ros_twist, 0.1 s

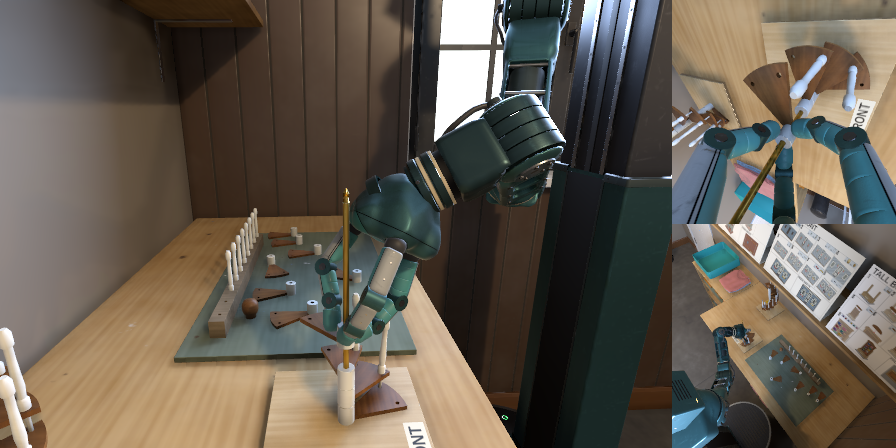R 452 433 128, 45 25 -86, -80 54 -26, 15, tips 0 -13 152, 15 9 152, -15 9 152. Base. Camera 473 779 337, -3 -96 -28, -100 3 -1

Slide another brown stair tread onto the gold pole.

twist: {linear: {x: -0.001, y: 0.001, z: -0.067}, angular: {x: 0.00, y: 0.00, z: -0.07}}
gripper: {position: 0.000}
thumb: {thumb_x: 0.000, thumb_y: 0.000, thumb_z: 0.000}
index: {index_x: 0.000, index_y: 0.000, index_z: 0.000}
middle: {middle_x: 0.000, middle_y: 0.000, middle_z: 0.000}
cmd_vel: {linear: {x: 0.000, y: 0.000}, angular: {z: 0.00}}
